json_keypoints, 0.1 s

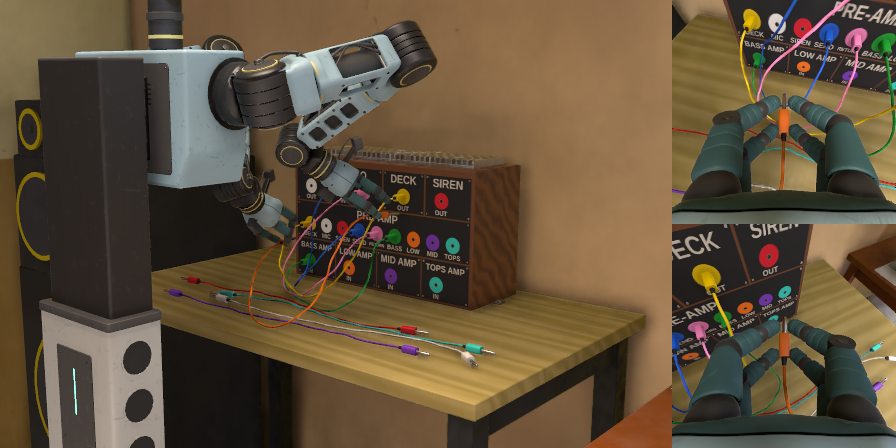R 457 -158 233, 71 -39 -58, -47 -88 1, 6, tips 19 -11 131, 19 11 131, -19 13 131, -19 -13 131. L 403 64 157, 79 15 -59, 21 -98 3, 7, tips 19 12 131, 19 -11 131, -19 -13 131, -19 13 131. Base. Camera -915 -1268 511, 73 66 -18, 67 -75 0
{"right": {"points": [371.1, -111.8, 302.9, 462.9, -146.6, 232.7, 450.6, -169.8, 233.0], "thumb": [18.6, -11.1, 130.9], "index": [18.6, 11.3, 130.9], "middle": [-18.6, 12.8, 131.5], "ring": [-18.6, -12.6, 131.1]}, "left": {"points": [307.8, 45.7, 227.5, 405.9, 51.0, 157.3, 400.2, 77.1, 156.5], "thumb": [18.6, 11.6, 131.3], "index": [18.6, -11.3, 131.2], "middle": [-18.6, -12.7, 131.4], "ring": [-18.6, 12.8, 131.4]}, "base": [0.0, 0.0, 0.000]}

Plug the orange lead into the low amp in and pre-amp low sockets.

{"right": {"points": [405.1, -128.1, 297.0, 502.6, -141.6, 227.1, 495.5, -167.1, 227.2], "index": [18.6, 11.9, 130.9], "middle": [-18.6, 2.8, 127.6], "ring": [-18.6, -2.7, 127.3]}, "left": {"points": [361.5, 49.3, 216.4, 460.1, 49.9, 146.8, 455.9, 76.2, 146.1], "index": [18.6, -11.4, 131.1], "middle": [-18.6, -3.8, 128.4], "ring": [-18.6, 3.8, 128.4]}, "base": [-0.1, 0.0, 0.000]}
